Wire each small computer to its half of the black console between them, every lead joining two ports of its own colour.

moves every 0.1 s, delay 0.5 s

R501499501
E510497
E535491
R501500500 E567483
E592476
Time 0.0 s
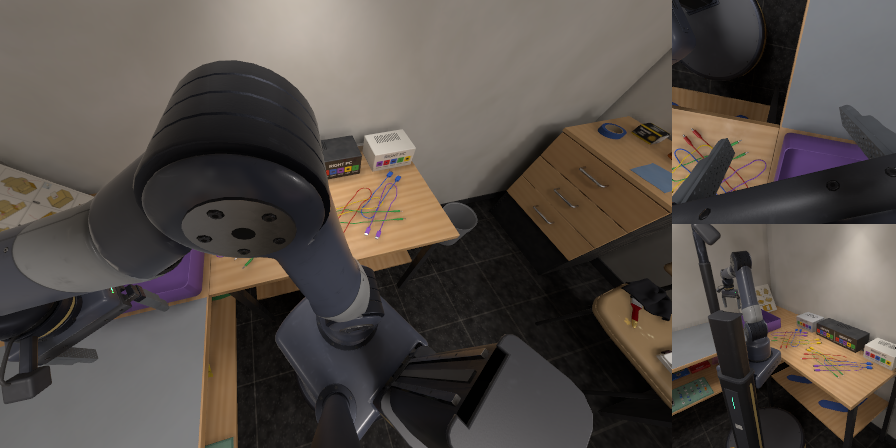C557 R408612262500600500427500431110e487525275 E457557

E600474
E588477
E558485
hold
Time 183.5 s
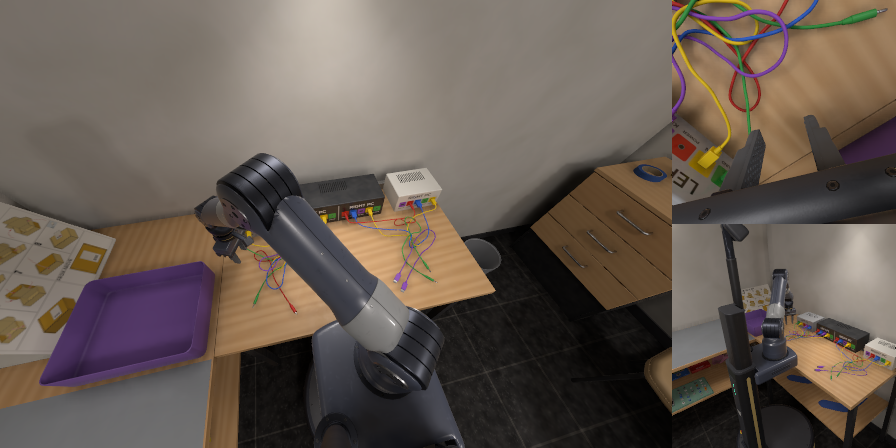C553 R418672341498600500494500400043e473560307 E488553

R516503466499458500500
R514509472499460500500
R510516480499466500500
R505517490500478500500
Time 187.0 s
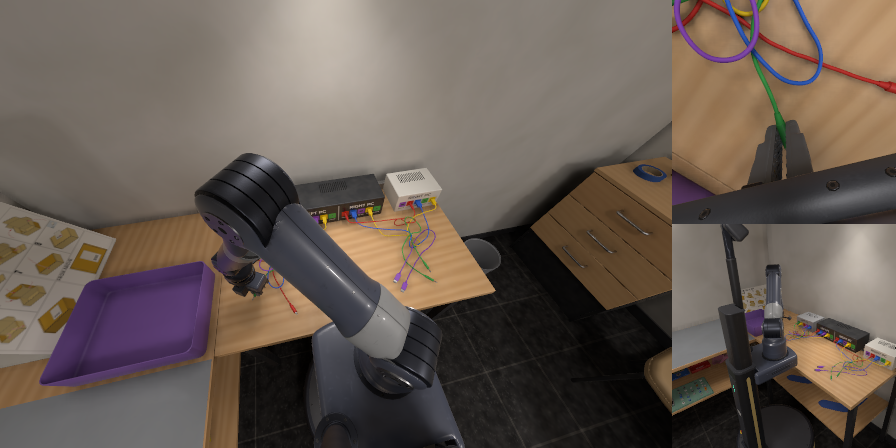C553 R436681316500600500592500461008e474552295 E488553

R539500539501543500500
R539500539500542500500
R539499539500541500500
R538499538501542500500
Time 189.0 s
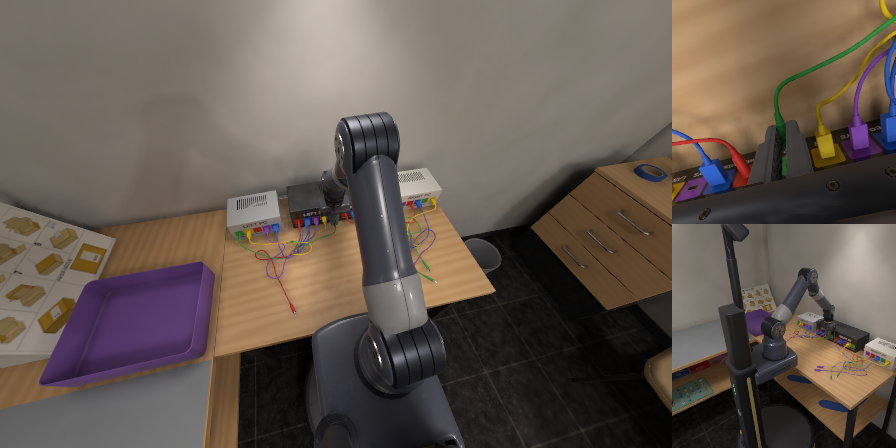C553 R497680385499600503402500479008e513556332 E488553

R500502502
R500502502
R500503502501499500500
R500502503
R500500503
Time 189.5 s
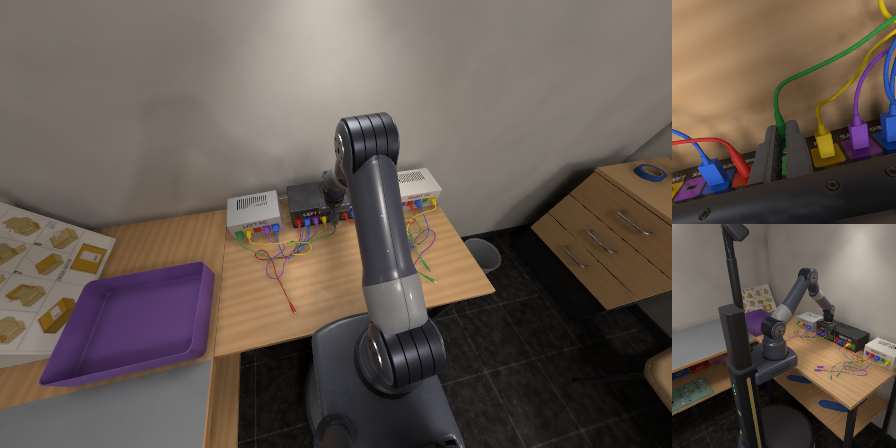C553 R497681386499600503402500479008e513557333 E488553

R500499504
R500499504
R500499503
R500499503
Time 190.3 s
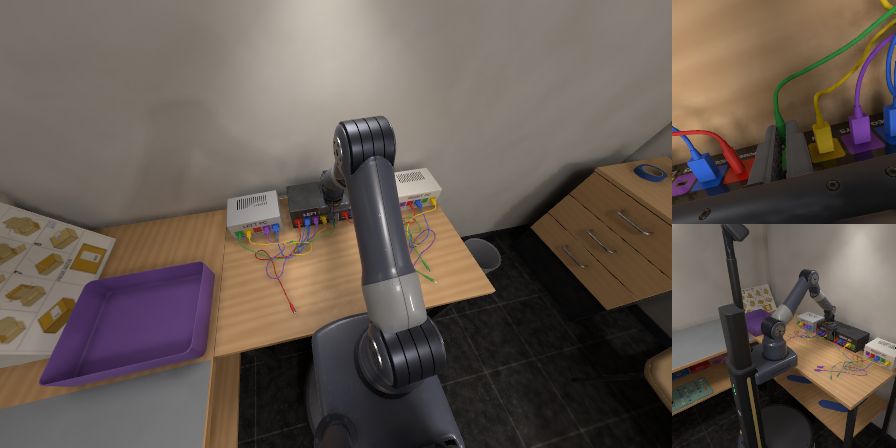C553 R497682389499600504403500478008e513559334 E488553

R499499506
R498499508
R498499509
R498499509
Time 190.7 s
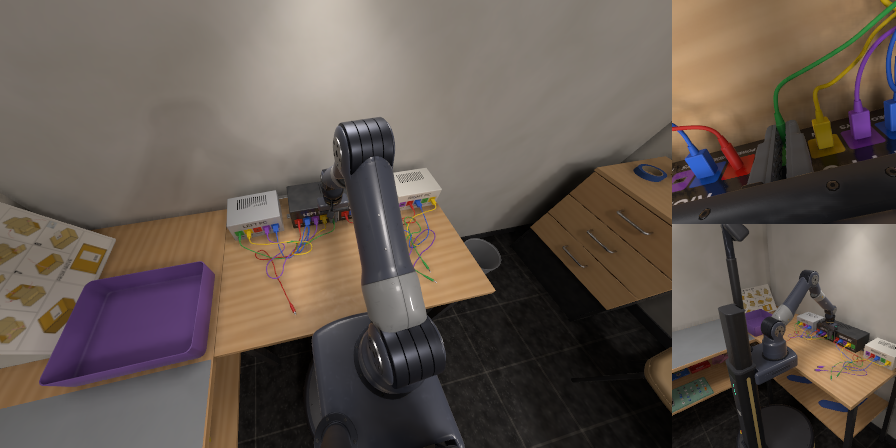C553 R496682390499600503402500478008e512560335 E488553

R498499509
R498499510
R498500511
R500500501500500500500
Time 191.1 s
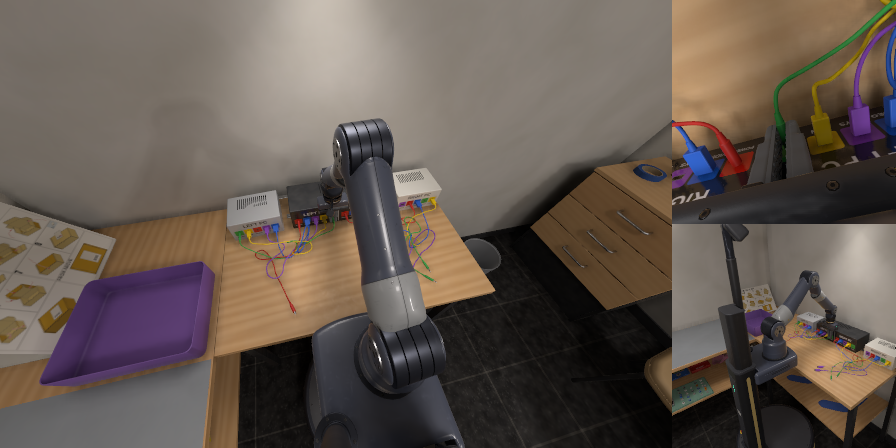C553 R496682392500600502402500478008e512561336 E488553

R500500501502500500500
hold
hold
hold
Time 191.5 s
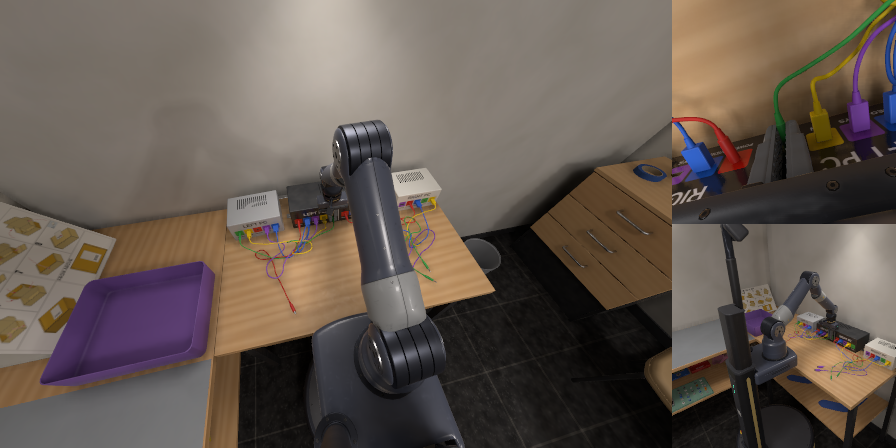C553 R496682393500600501402500478008e512562337 E488553

hold
R500499501502500501510
R500499500
hold
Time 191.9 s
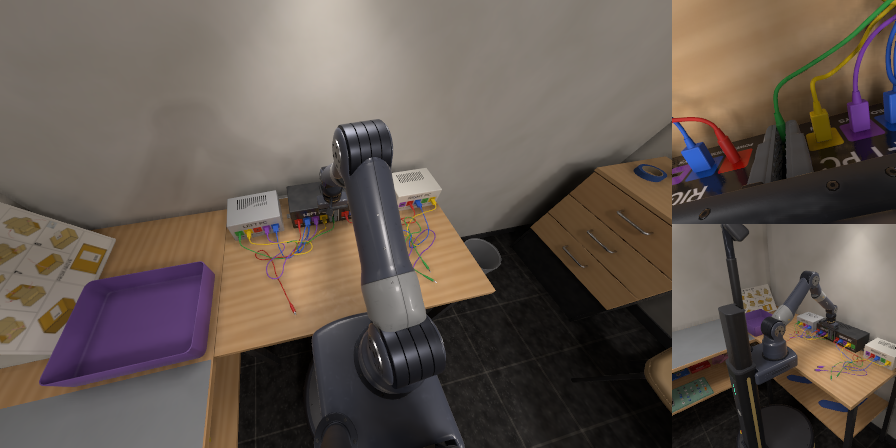C553 R496682392500600502402501478008e512561336 E488553

R501497498
R501488496501498500500
R501479491500493500527
R499478480500479500500
R496482469500466500500
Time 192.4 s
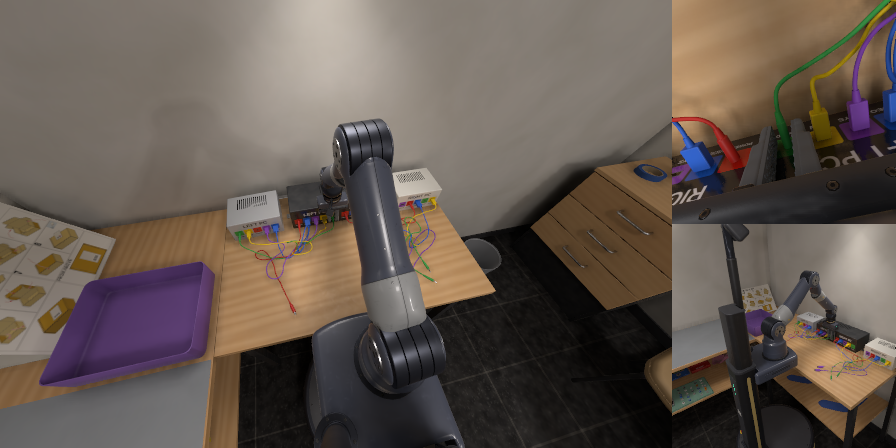C553 R496682392499600503402500478018e512561336 E488553

R491490463499460500500
R487496461499458500500
R486499462500459500500
R485499461499458500500
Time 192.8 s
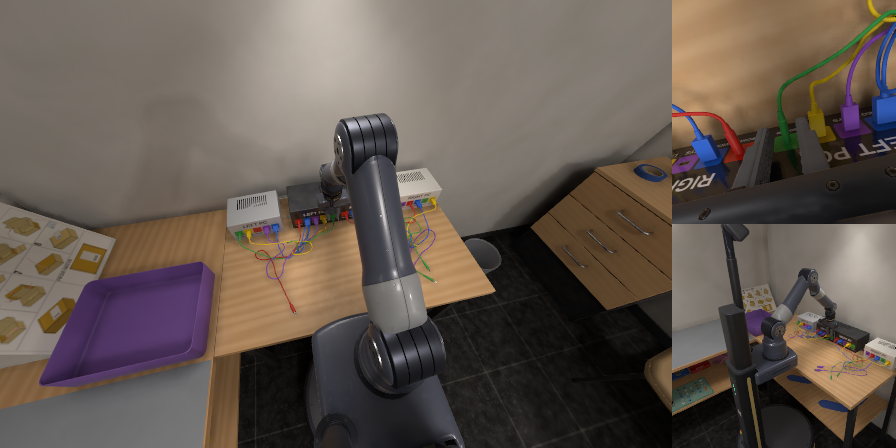C553 R496676389499600504405500469031e513557333 E488553

R485499461499458500500
R486499462500459500500
R486500461499459500500
R486500462499459500500
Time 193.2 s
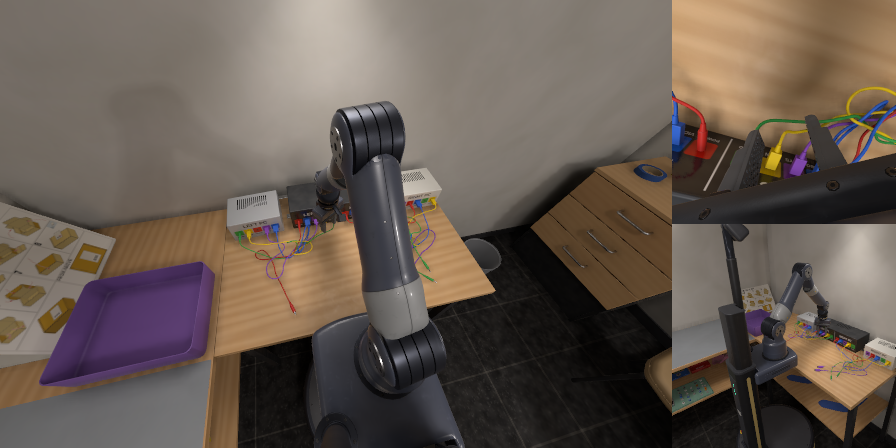C553 R491673373498600502439500420045e512548324 E488553

R486499463500460500500
R486499462500459500500
R486500462499459500500
R486499461499458500500
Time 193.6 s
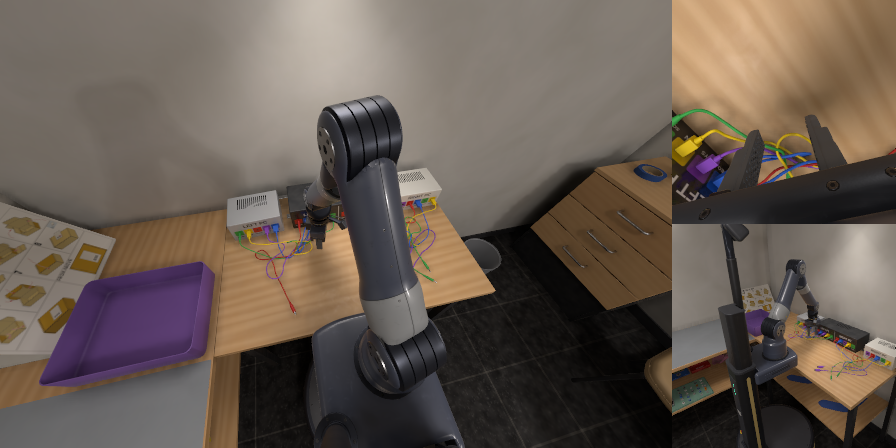C553 R485672356497600500500500400045e508543316 E488553

R486499461500459500500
R486499462500459501500
R486500463499459500500
R486500463499459500500
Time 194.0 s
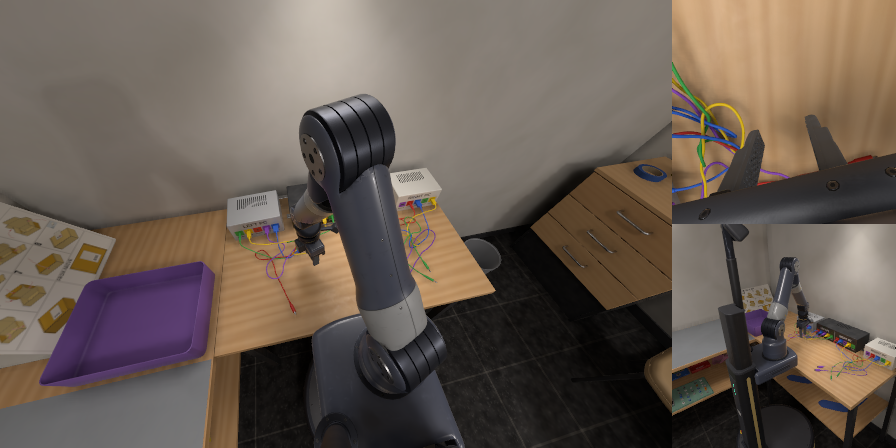C553 R478673340498600499559500419045e504540309 E488553

R486501462500459500500
R486504463500459501500
R490511472499464500500
R494517482499470500500
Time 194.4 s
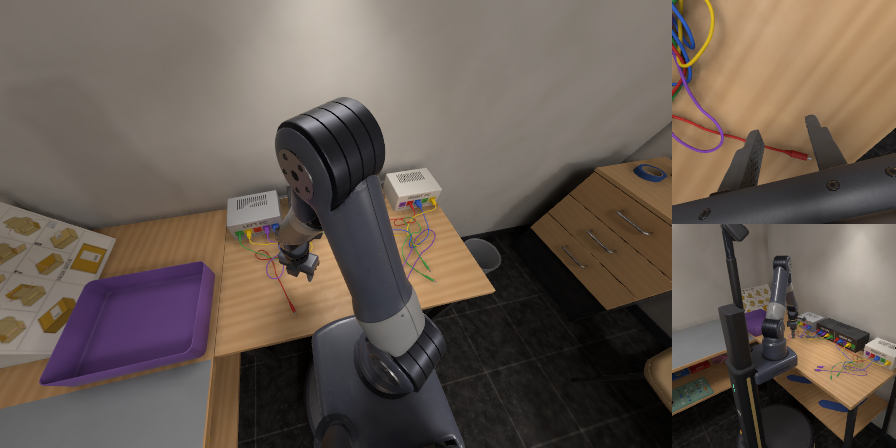C553 R472672323500600498595500470045e499538300 E488553

R497516491500482501500
R500513497500492501500
hold
R501502501
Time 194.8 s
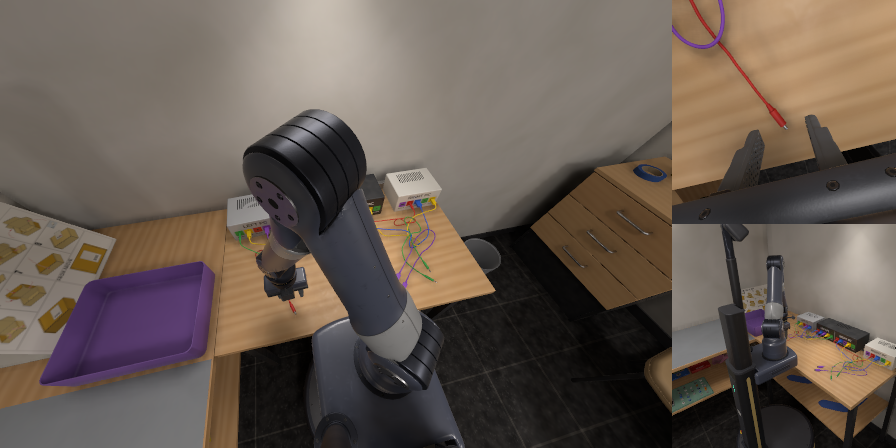C553 R466674307501600499595499531045e493537292 E488553

R501500500500500500500
hold
R501501500500500500476
R500510503501499501500
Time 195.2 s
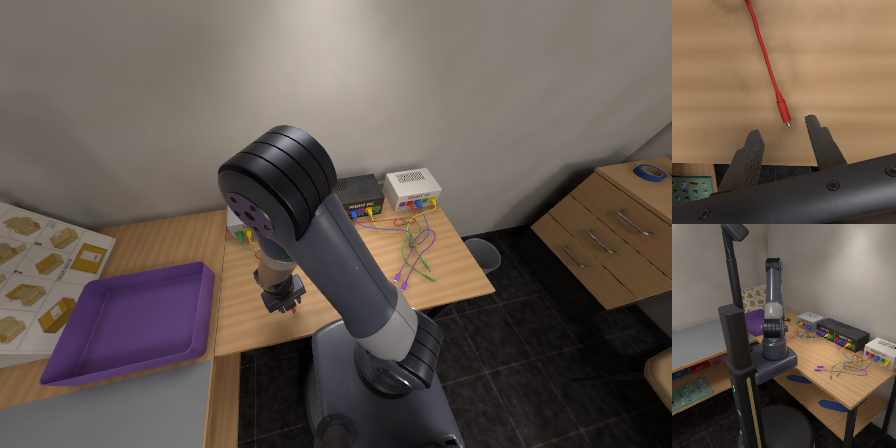C553 R465681303502600499585499553045e486541292 E488553

R499520505501499502500
R500522504
R501520501
R501513500
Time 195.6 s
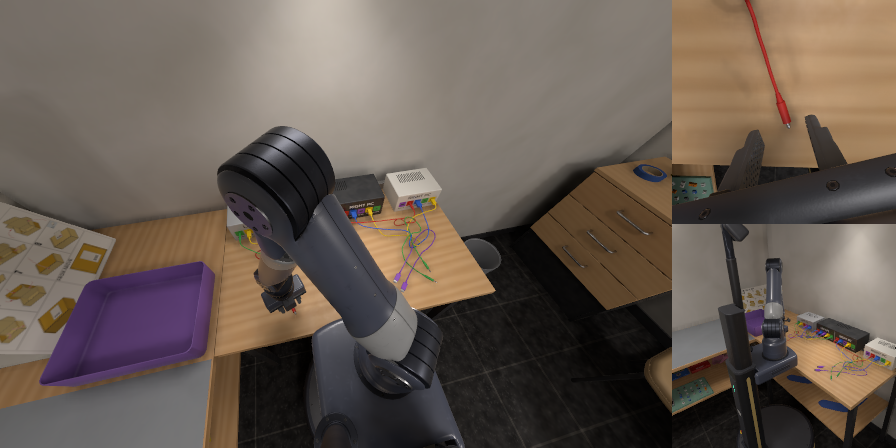C553 R465681303502600499585499553045e486542292 E488553

R500507500
R501503500
hold
hold
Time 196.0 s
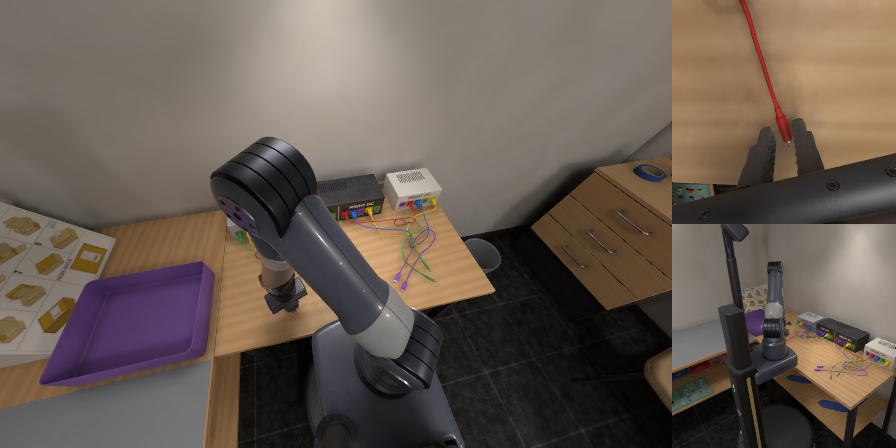C553 R464689305500600500584500554021e480547296 E488553

R501500500500499500479
hold
hold
R501500500
hold
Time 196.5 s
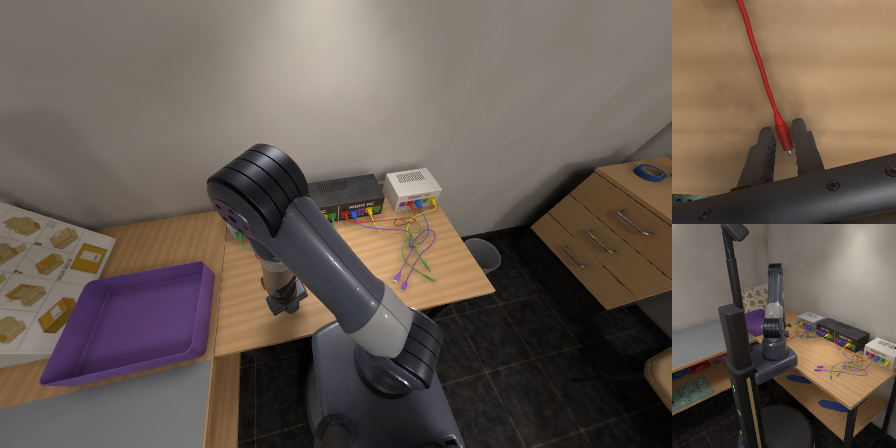C553 R464692305500600500584500554021e477550298 E488553

hold
R499488503500502500500
R497477506500506500500
R496471508500520500500
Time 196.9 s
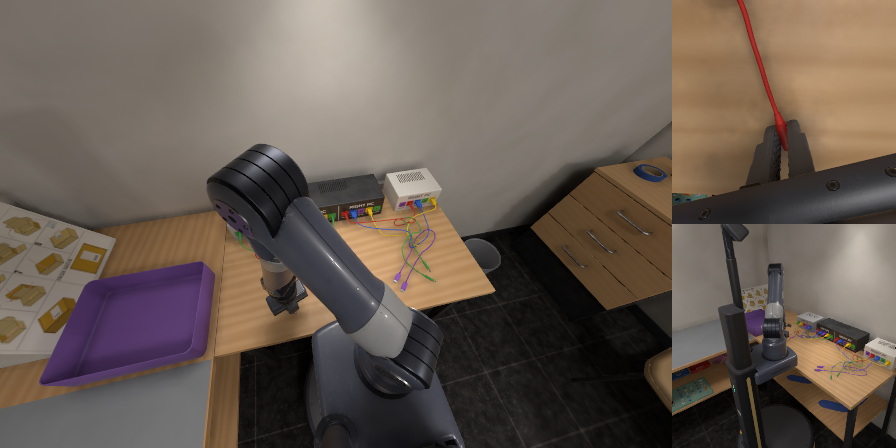C553 R464692305500600500584500555010e477550298 E488553

R494471510500535500500
R491474515501542500500
R488479520501543500500
R486486524500542500500
R484492527500542500500
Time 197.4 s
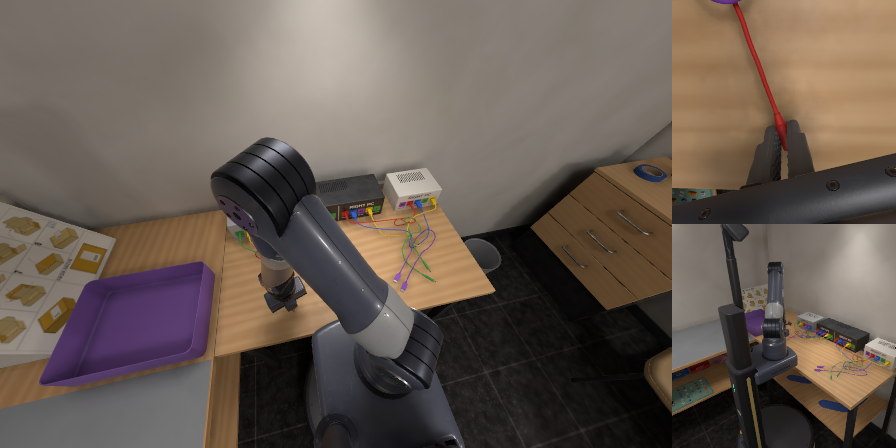C553 R463687306500600500586500551010e481547296 E488553

R484497527500542500500
R484499527500542500500
R483500528501542500500
R483500528501542500500
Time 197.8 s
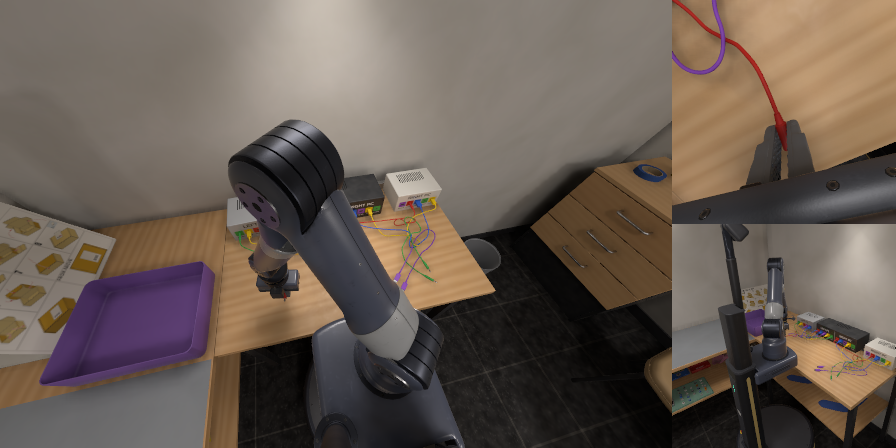C553 R459676312500600500600500495010e489541294 E488553

R484500527500542500500
R484500527500542501500
R483499527501542501500
R483499527501542500500
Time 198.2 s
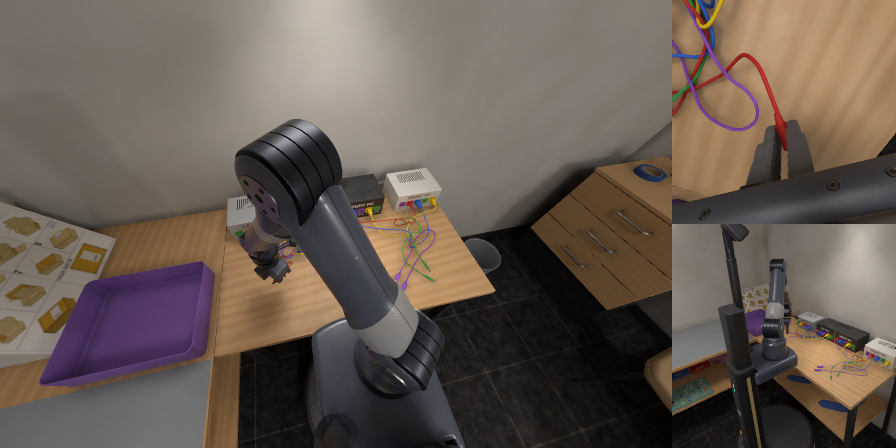C553 R451674324500600499577499436010e487543299 E488553

R483499528500543500500
R484500527500543500500
R484500527501542500500
R483499527501542500500
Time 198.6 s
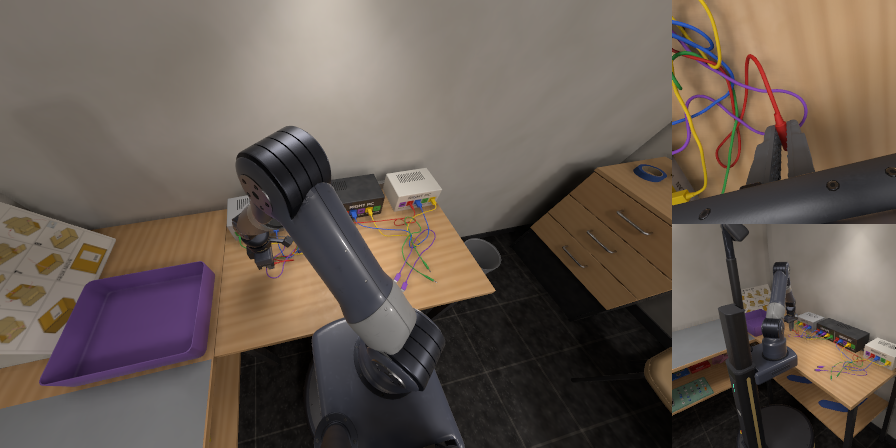C553 R443674337500600499522499402010e484549305 E488553

R484500527500542501500
R484502526500541501500
R486507525501534500500
R489510522501525500500
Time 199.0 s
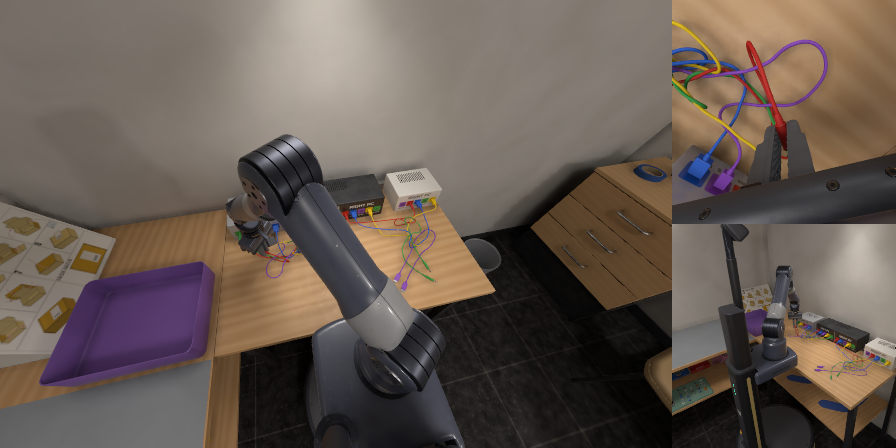C553 R435674349500600499458500409010e481555311 E488553

R494511514501513501500
R498510508
R500505503
R501501500500500500500
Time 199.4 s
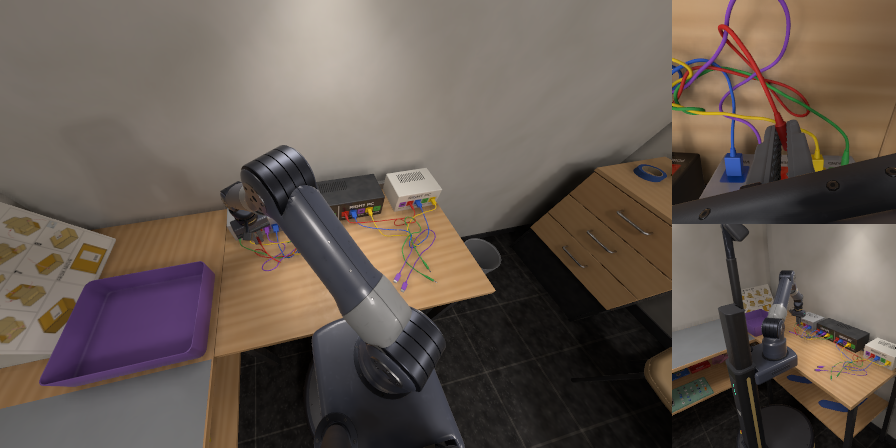C553 R428675361500600499412500452010e477564317 E488553

R501499499
hold
hold
R501500500
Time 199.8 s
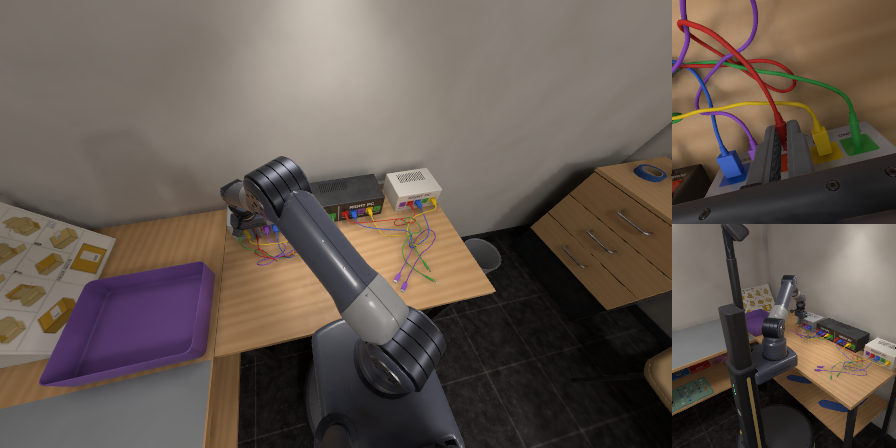C553 R424680368500600500404500473010e475572321 E488553

R500501502
R500502503
R500502502
R500502502
R500502502
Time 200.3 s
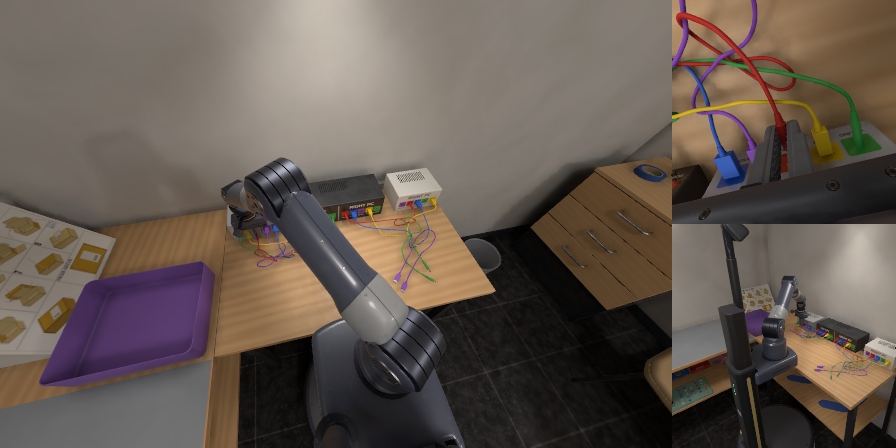C553 R424680368500600500404500474010e474572321 E488553

R501501503
R500499503
R500499504
R500499504
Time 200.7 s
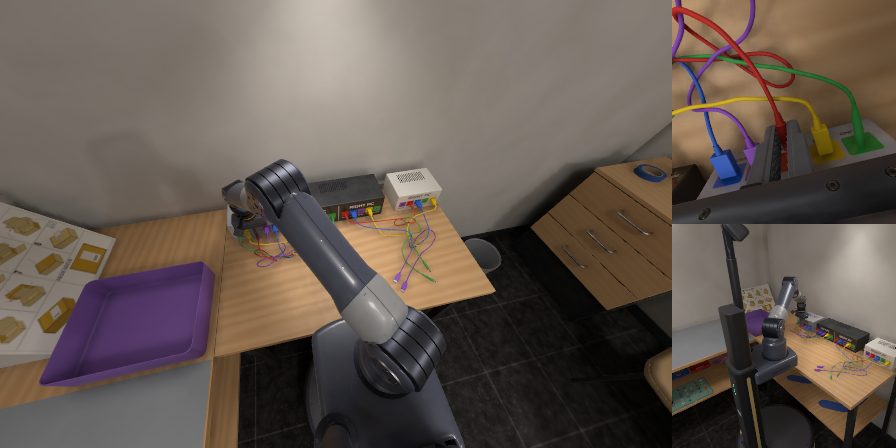C553 R424682369500600500404500474010e474574322 E488553

R500499503
R499499504
R499499505
R499500506
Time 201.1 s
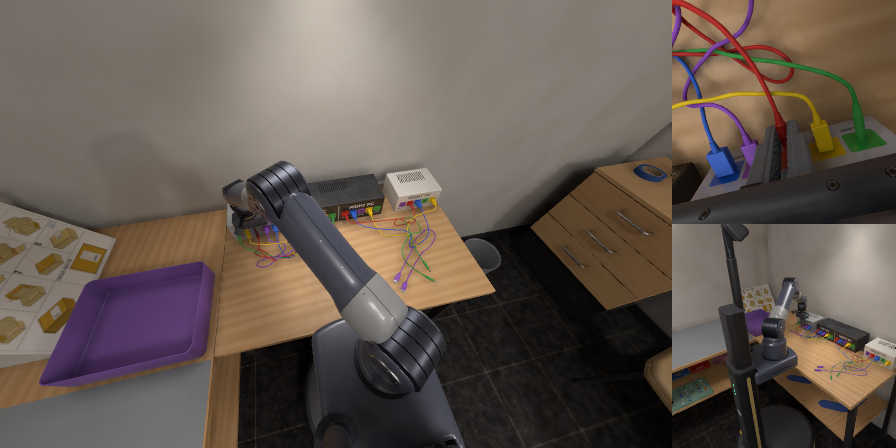C553 R423682371500600500404500473010e474575323 E488553

R499500507
R499500507
R499500507
R498500508
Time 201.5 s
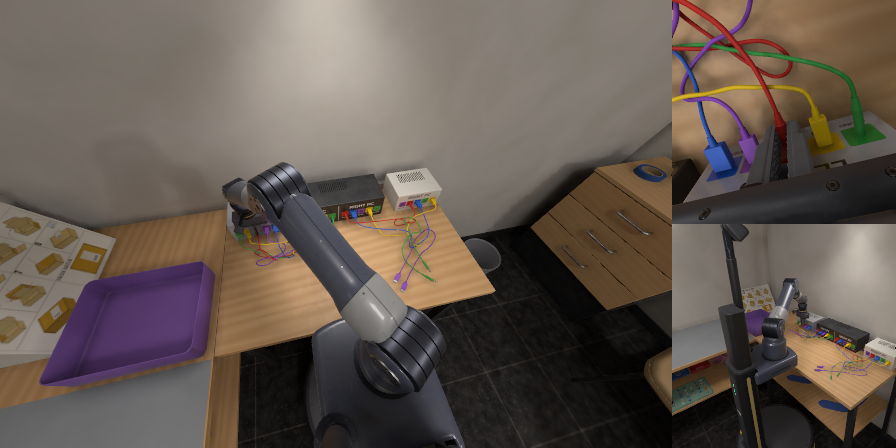C553 R423682372500600499404500474010e474577324 E488553

hold
R501500501501500501500
hold
hold
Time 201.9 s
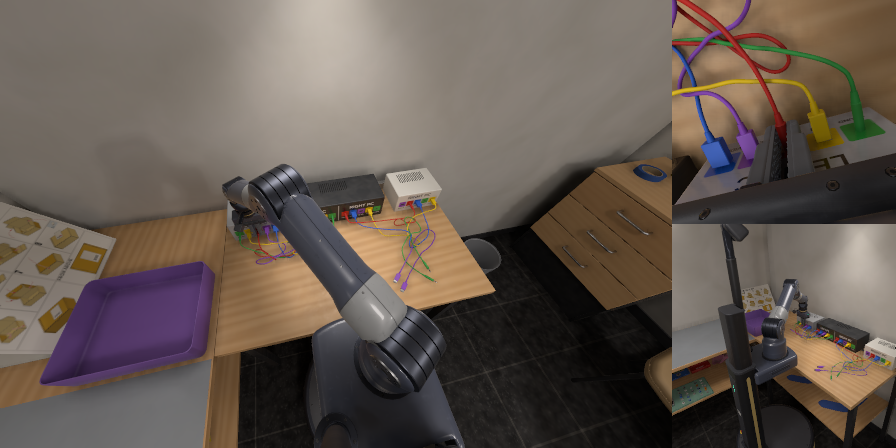C553 R422682374501600499404500473010e473578325 E488553

R501499501
hold
hold
R501499500501500500511
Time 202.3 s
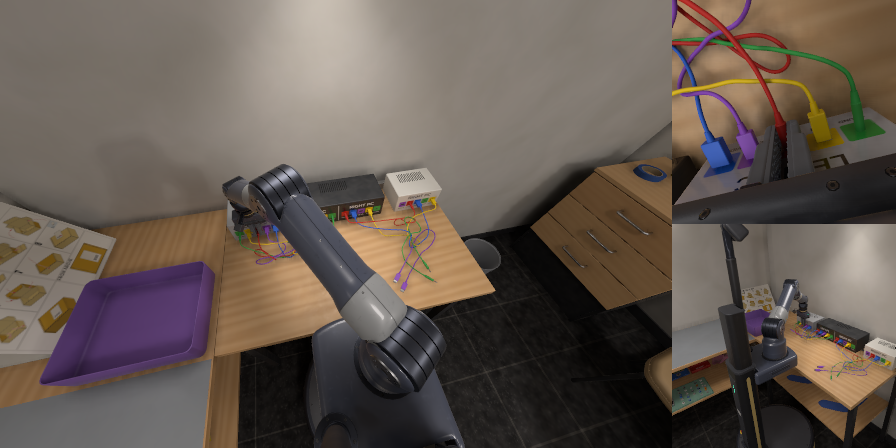C553 R423682374500600499404500473009e473578325 E488553

hold
R501499499
R501497498
R502487496500502501500
R505478493500504501523
R519477487500513500500
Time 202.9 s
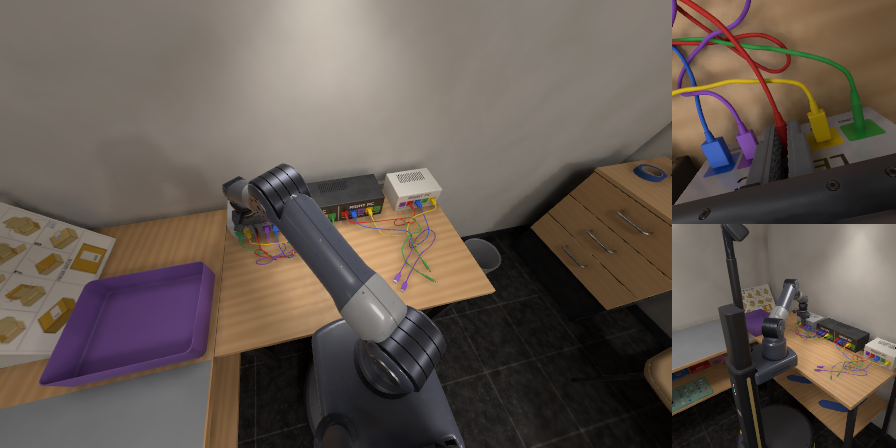C553 R423682374500600499404500473015e474578324 E488553

R534482482500522500500
R546489484501526500500
R551496488500527500500
R553499490500527500500
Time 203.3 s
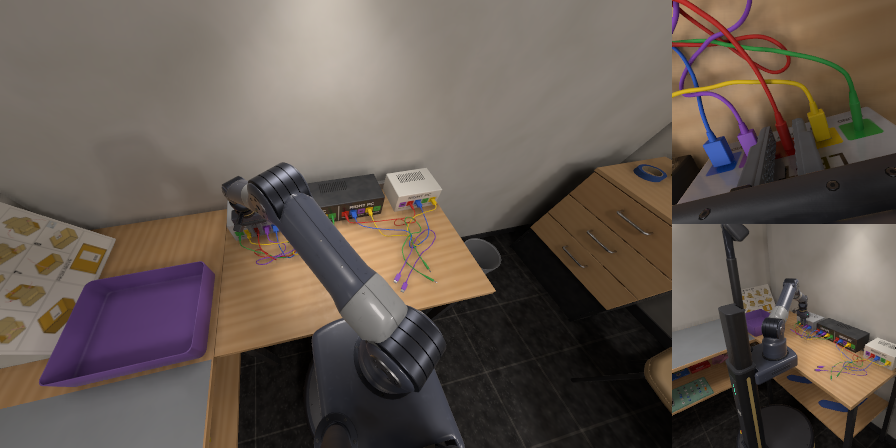C553 R423680373500600499403500474020e474576323 E488553

R554499490500527499500
R553499490500527499500
R553499491500527500500
R554499491500527500500
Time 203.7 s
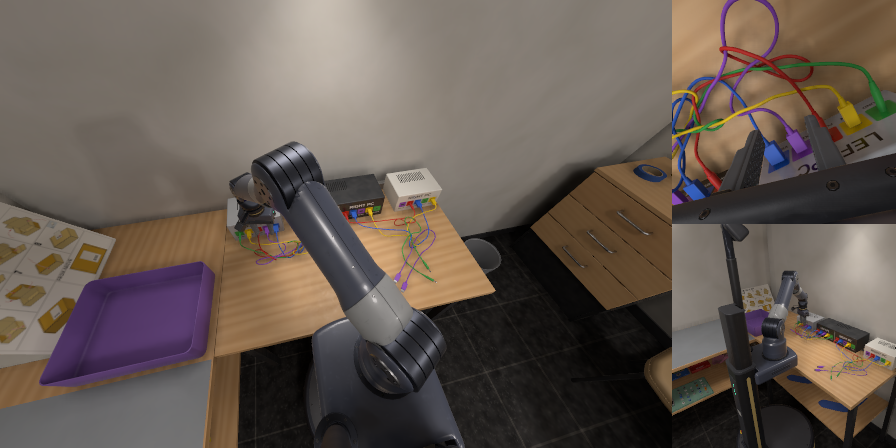C553 R436673367500600500400500503043e482561319 E488553

R553499490500527500500
R553499490500526500500
R552499491500526499500
R553500491500527499500
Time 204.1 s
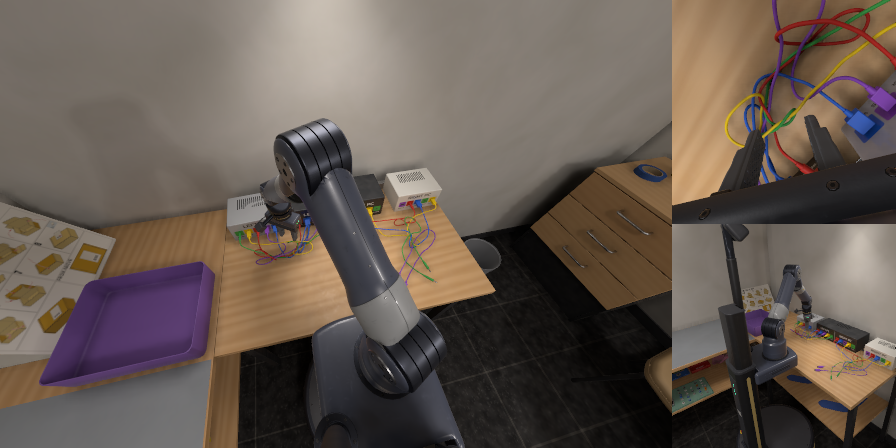C553 R459673363500600500410500543043e493551318 E488553

R553500491500527500500
R554499490500527500500
R554499490500527499500
R553499491500526499500
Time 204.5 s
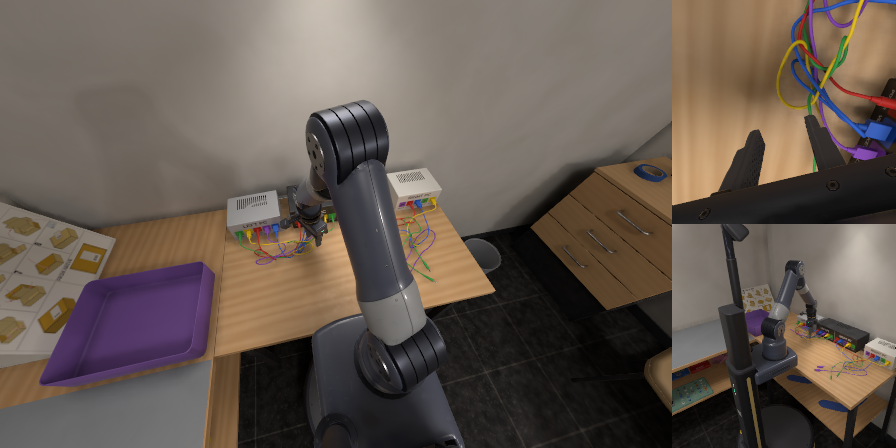C553 R482673359499600500435499576043e506545317 E488553

R553500491500527499500
R553500491500527499500
R552499490500526499500
R554499490500527499500
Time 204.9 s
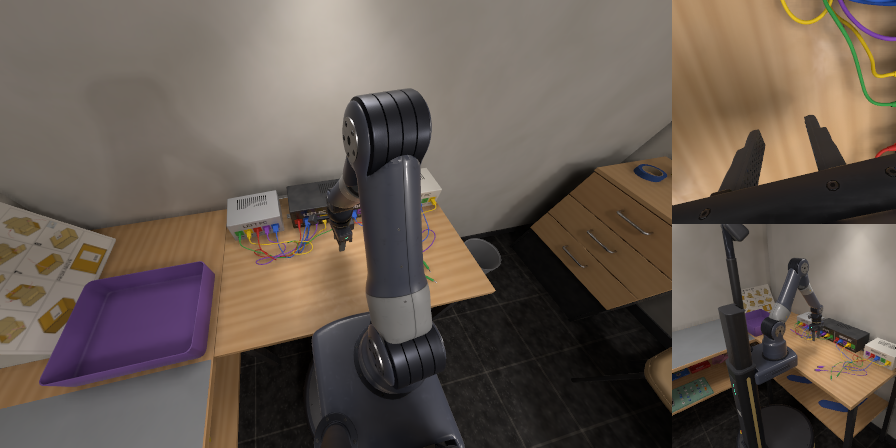C553 R506673355499600500472500596043e518540316 E488553

R553500491500527499500
R553500491500527499500
R552500491500526500500
R553500492500526500500
